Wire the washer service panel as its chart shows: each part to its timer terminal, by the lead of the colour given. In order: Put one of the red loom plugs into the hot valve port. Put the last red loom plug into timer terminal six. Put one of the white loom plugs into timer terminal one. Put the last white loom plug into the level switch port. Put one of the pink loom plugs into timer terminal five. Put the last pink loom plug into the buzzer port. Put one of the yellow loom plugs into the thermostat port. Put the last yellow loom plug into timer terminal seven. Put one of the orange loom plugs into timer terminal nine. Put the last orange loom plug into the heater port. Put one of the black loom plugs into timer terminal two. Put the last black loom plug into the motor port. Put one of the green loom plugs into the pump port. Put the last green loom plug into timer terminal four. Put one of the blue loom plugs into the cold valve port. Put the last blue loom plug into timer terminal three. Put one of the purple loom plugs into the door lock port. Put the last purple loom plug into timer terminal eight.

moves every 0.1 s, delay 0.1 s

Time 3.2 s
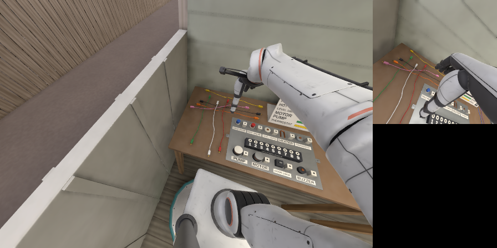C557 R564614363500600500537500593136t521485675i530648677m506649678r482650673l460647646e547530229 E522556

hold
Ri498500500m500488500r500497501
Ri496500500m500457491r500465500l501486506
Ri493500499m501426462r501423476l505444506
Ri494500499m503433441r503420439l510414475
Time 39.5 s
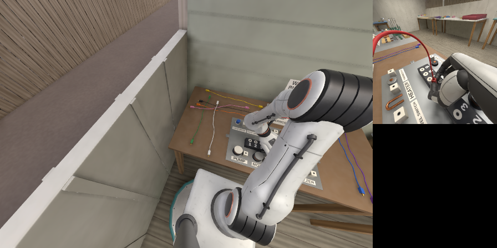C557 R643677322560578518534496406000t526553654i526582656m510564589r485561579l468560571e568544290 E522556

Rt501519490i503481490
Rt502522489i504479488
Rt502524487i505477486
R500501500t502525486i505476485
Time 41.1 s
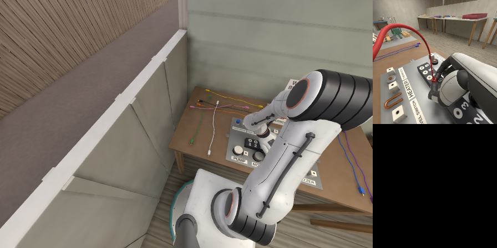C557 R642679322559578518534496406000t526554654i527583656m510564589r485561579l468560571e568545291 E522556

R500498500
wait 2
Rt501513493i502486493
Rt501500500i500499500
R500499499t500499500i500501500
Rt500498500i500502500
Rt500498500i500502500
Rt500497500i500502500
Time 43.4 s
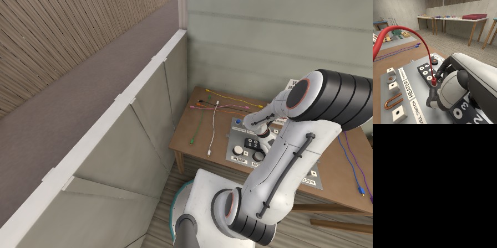C557 R642678322559578518534495406021t524536654i524596656m509562605r486557593l469555585e567544290 E522556

R486462495
R490451497502500499500
R494443500505500498500
R493440505508498498500
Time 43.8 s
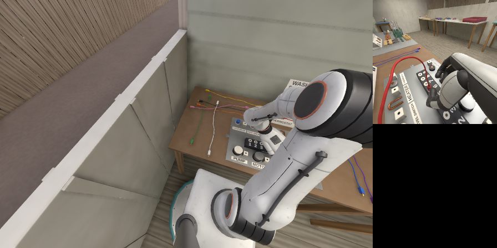C557 R636662321559579519536496407021t524536654i524596656m509562605r486557593l469555585e560536277 E522556

R488442512511495497500
R482450523511491497500
R475462534509487498500
R470476542505485499500
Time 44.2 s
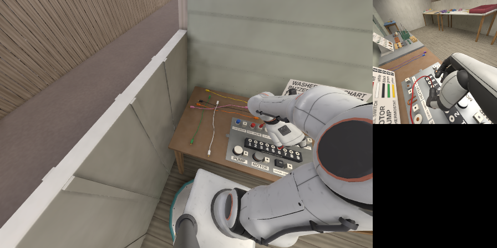C557 R631637328559573535543508410021t524536654i524596656m509562605r486557593l469555585e552529255 E522556

R466487548502484500500
R466495550501485500500
R466498551500485500500
R465500551499484501500
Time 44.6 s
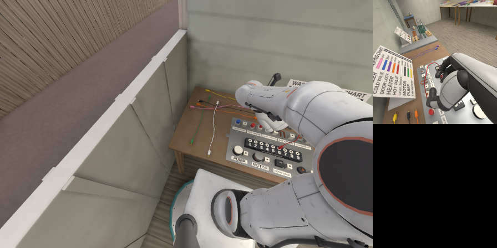C557 R618630346551571548560511420021t524536654i524596656m509562605r486557593l469555585e550529254 E522556

R464501551499484501500
R465504551499486501500
R466510550498487501500
R467518549497487500500
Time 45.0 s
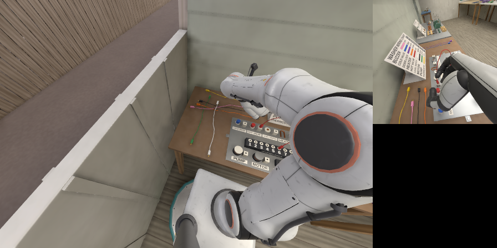C557 R600631371539573557576509436021t524536654i524596656m509562605r486557593l469555585e548531265 E522556

R469526546496487500500
R470533543495488500500
R472537541495489500500
R473539540495490500500
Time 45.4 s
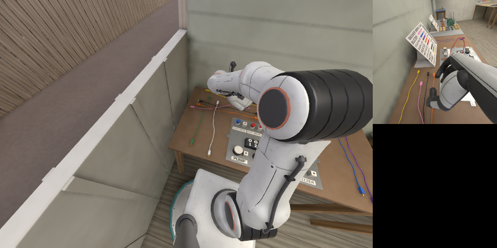C557 R586642392529577557586505450021t524536654i524596656m509562605r486557593l469555585e545537282 E522556

R473540540496491500500
R472540539497491500500
R473540539498491501500
R475538535499492501500
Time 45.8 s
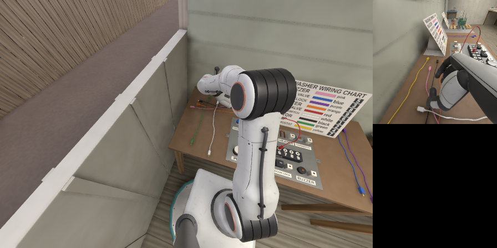C557 R573660409522581554592500461021t524536654i524596656m509562605r486557593l469555585e540550301 E522556

R479537530500494500500
R486533521500496500500
R493529510
R498519503
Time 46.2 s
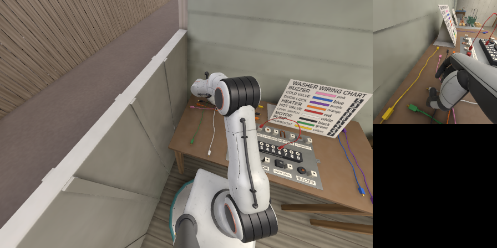C557 R564676422518583553595499468021t524536654i524596656m509562605r486557593l469555585e535564313 E522556

R500509500
R500501499
hold
hold
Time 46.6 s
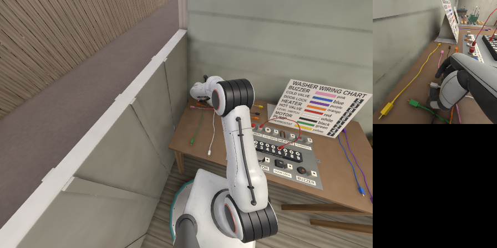C557 R563682423517583554595500469021t524536654i524596656m509562605r486557593l469555585e535567315 E522556

R502505498500501500500t500505500i500495500
R503511498500502500500
R503514498i500495500
R502512499500501500500t500502500i501495500
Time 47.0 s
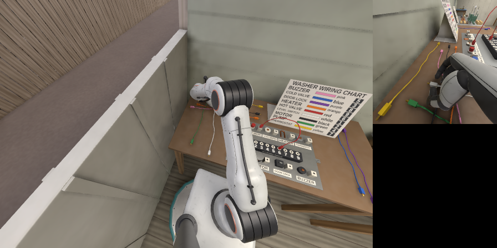C557 R564684423518583553595500468016t524540654i524593657m509562605r486557593l469555585e534568317 E522556

R501509499i501495500
R500507499t500502500i501495500
Rt500503500i500495500
Rt500503500i500495500
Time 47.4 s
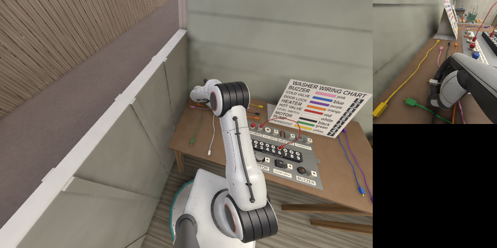C557 R564689423519583553594500467011t524543654i525587657m509562605r486557593l469555585e534571318 E522556

R501500498t500504500i500495500
Rt500504500i501495500
Rt500504500i501495500
Rt500504500i501495500
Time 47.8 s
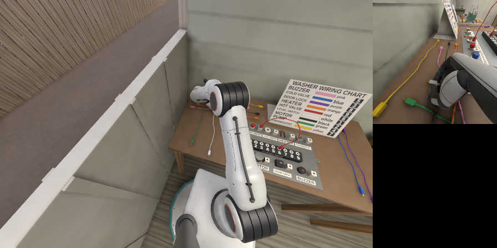C557 R564689423519583553594500467004t525546654i526582657m509562605r486557593l469555585e534571318 E522556

R500496499t500504498i501495497l501500499
R501491499t501516493i502485491m500500496r500500497l501501497
R501484499t503524488i505477485r500500496l501501496
R501480499t502520491i504481489m500500495r500500496l501501496
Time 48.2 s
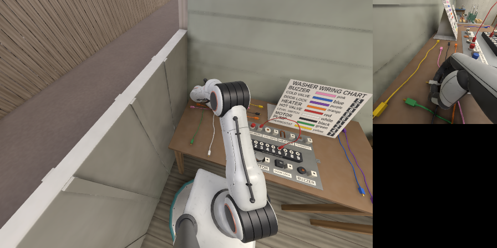C557 R564688423519583553594500467000t525549654i526579656m509562604r486557593l470555583e534570318 E522556

R500485499t502515494i503485492m500500495r500500496l501501496
Rt501512495i502487493r500501496l501501497
Rm500500496r500501496l500501497
Rm500500496r500501496l500501497
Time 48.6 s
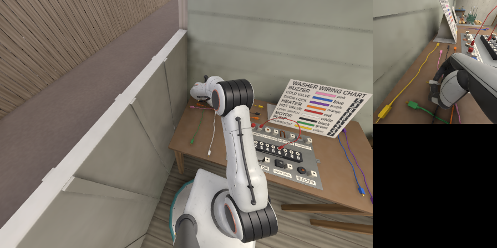C557 R564682423519583553594500467000t525549654i526579657m509562597r486558587l470557578e535567316 E522556

R501497499
R501487498i503487493m500500496r500501496l500501497
R502477495
R507469484496498498500t502514494i503486492m500501497r499501497l500501498
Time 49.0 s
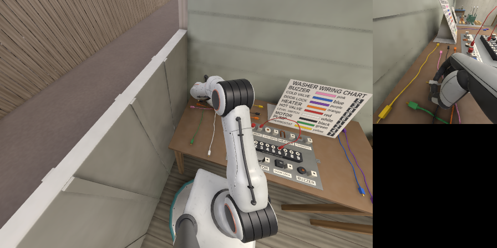C557 R564681423519583553594500467000t524549654i526579657m509562593r486559583l470558575e535566315 E522556

R513467471491496496500t502512495i502487493m500502498r499502498
R518464461486494494500t502514494i502486492m500502498
R520466456481492493500t502516492i502483490
R522471453477491492500t502519490i502481488
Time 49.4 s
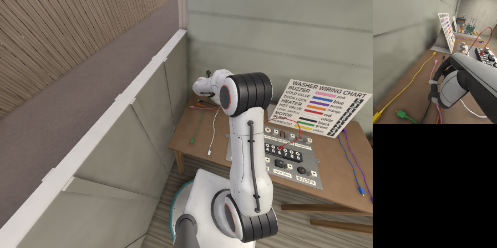C557 R569667411520587544596491473000t525549654i528579657m509564589r485560580l469559573e538554305 E522556

R523479451475491492500t503522489i500479486
R523487452474491493500t504524487i498478484
R522494453472492493500t505526485i503474482
R521499456472493494500t505527485i505474482
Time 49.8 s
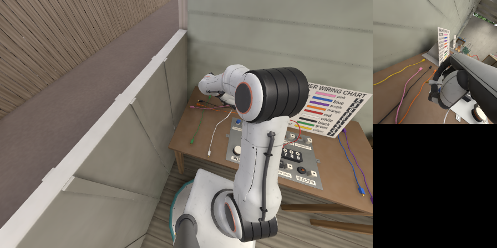C557 R578658392525595519597476491000t524550654i528579657m509564589r485560580l469559573e542544294 E522556

R521502457471493495500
R521503457471493496500
R521504456471494497500
R521505455471495499500
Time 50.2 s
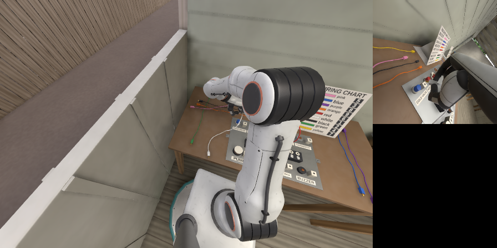C557 R588658369533592478594470517000t524550654i526579657m509564589r485560580l469559573e544542291 E522556

R521506454471496500500
R523506452471498500500
R523508452473499501500
R520516461480500501500
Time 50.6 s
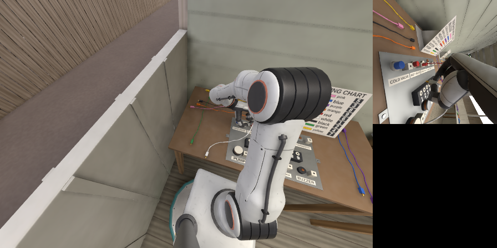C557 R596659350536577447592480533000t524550654i526579657m509564589r485560580l469559573e547543292 E522556

R514524471487501501500
R507527484
R502523495498500500500
R500513499
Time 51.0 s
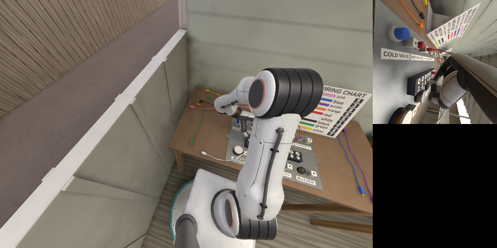C557 R604668333534561429593491537000t524550654i526579657m509564589r485560580l469559573e550547298 E522556

hold
R500500499
hold
hold
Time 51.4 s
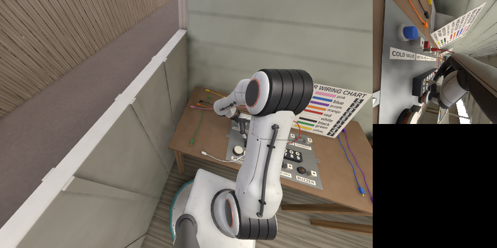C557 R604671333535560428593491537000t524550654i526579657m509564589r485560580l469559573e550549301 E522556

hold
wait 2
R501500498496500500500
R501501498492500500500
R501502499
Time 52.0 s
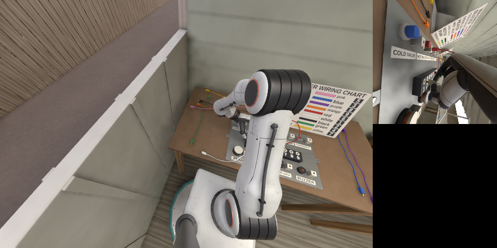C557 R604671333534558426593492537000t524550654i526579657m509564589r485560580l469559573e550550301 E522556

R501502499
R500504498
R500505498
R500503499
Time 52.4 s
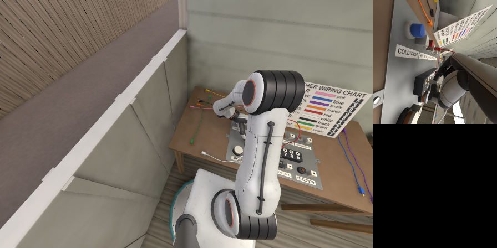C557 R604673333534555424593494537000t524550654i526579657m509564589r485560580l469559573e550552304 E522556

hold
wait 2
R500505498
R499509497
R499510497
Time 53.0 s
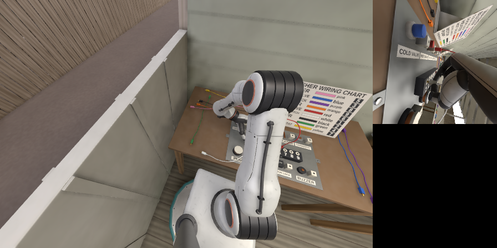C557 R604674333535555424593493537000t524550654i526579657m509564589r485560580l469559573e550552305 E522556

R499510496
R499508496
R499508496
R499508496499500501500
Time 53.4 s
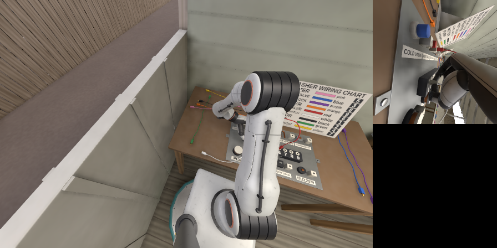C557 R604676333535555424592493538000t523550653i526579657m509564589r485560580l469559573e550554306 E522556

hold
hold
R500503497
R500499499
R501498499
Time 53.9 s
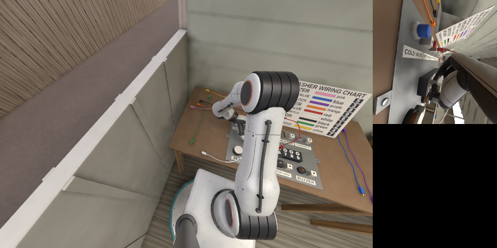C557 R604676333535555424592493538000t522551653i526579657m509564589r485560580l469559573e550554306 E522556

R500498499
R500498499500500500500
hold
hold
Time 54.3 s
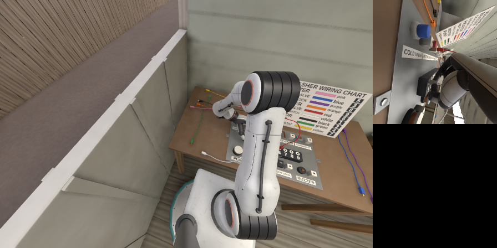C557 R604675333534555424593494537000t523550654i526579657m509564589r485560580l469559573e550553306 E522556

hold
Rt502514494i503486492
R500499499t499500500i500499500
Rt500499500i500501500
Rt500498500i499502500
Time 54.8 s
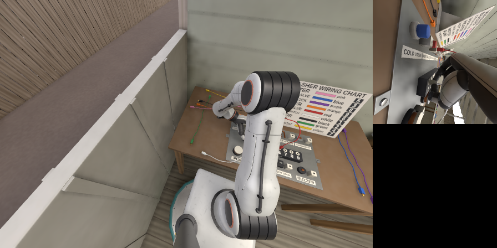C557 R604675333534555424593494537000t524550654i526579657m509564589r485560580l469559573e550553306 E522556

Rt500498499
Rt500498499i499502499
Rt500492500i499511499m500498506r500500504l501498503
Rt500487501i498516498m500497510r500498505l501497505
Rt500490502i498512500m500497511r501496506l501497508
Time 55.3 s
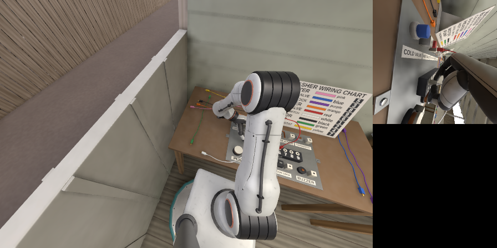C557 R604675333534555424593494537008t523545653i525585657m509563590r485560581l469559573e550553306 E522556

Rt500497501i499505500m500500509r500498507
Rm500501506r500499506l500500504
Ri500499500r500501505l501500503
Rr500500503
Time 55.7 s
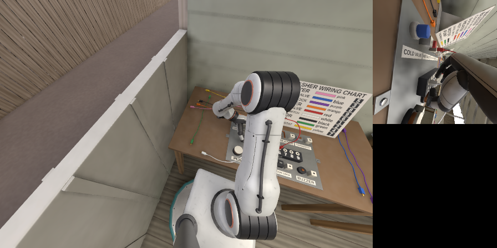C557 R604675333534555424593494537022t523536655i524597657m509561603r486557590l469556581e550553306 E522556

Rt501500500m500500501r500500503l501500502
hold
Rl500500501
hold
R499496502
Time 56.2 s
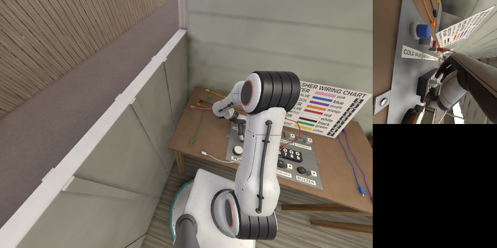C557 R604675333534555424593494537021t524537655i524596657m509562605r486557594l470556585e550553306 E522556

R496489508
R493480515501500500500
R490473521504499500500
R490473519511498499500
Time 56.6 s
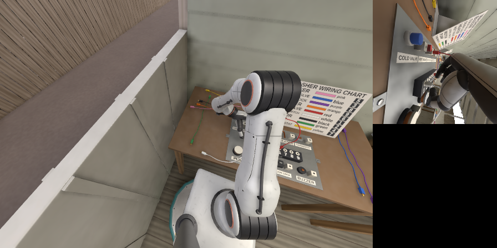C557 R601669338535556425592493538021t524537655i524596657m509562605r486557594l470556585e549552304 E522556

R491478514519498499500
R493483509525498500500
R494484508527497501500
R494484507528498502500
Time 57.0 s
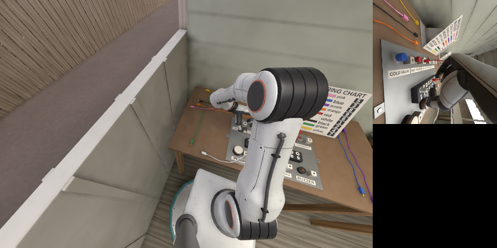C557 R598661346538576447591481537021t524537655i524596657m509562605r486557594l470556585e547543293 E522556

R495485507527499503500
R496486507527499505500
R496487506527500507500
R496487506526501508500
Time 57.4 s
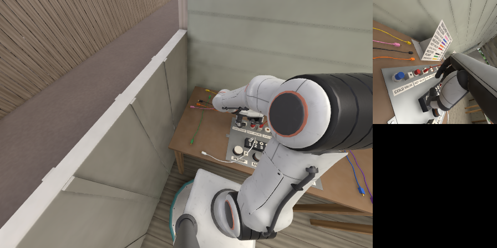C557 R595656352533593483592472529021t524537655i524596657m509562605r486557594l470556585e547534275 E522556

R496488506525501509500
R496489508526501510500
R497490508525502511500
R497490509524503513500
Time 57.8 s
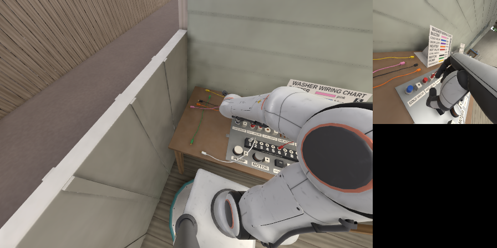C557 R592652358519596520596477517021t524537655i524596657m509562605r486557594l470556585e548530259 E522556

R496491510523503515500
R496492511521503517500
R496493512520504518500
R496494514519505519500
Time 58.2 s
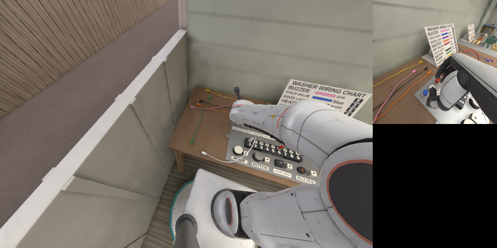C557 R589648365499586551600497507021t524537655i524596657m509562605r486557594l470556585e549529248 E522556

R496495515517504521500
R496496516515504522500
R495497517513504523500
R494499519510504525500
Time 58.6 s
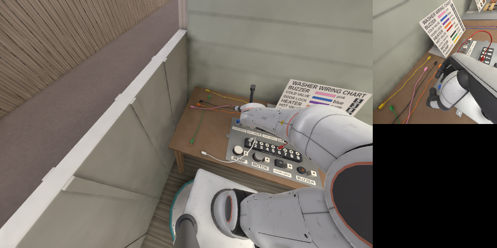C557 R586645373478566571596528503021t524537655i524596657m509562605r486557594l470556585e549529246 E522556

R493501520508504526500
R491501519506504526500
R486503515503503526500
R483502506500502527500
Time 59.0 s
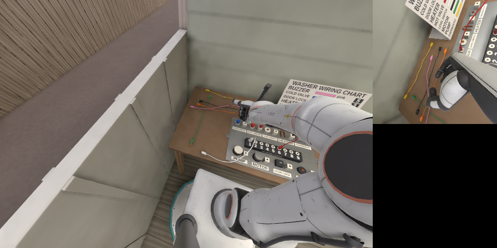C557 R581645381463548579581559503021t524537655i524596657m509562605r486557594l470556585e551529252 E522556

R481503494497503528500
R481502484495504526500
R483501479493504525500
R484501477491505525500
